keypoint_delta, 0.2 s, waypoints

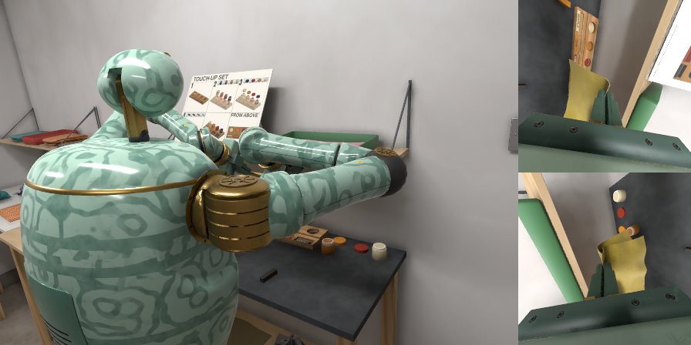R 80 293 918, 49 61 62, -38 79 -48, 2. L -67 297 1027, 49 60 63, 38 -80 47, 2. Base. Camera 613, -2 28 96, 100 9 0

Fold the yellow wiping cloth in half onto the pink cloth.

R515476488504491505508485510 L514476488504491504508485510
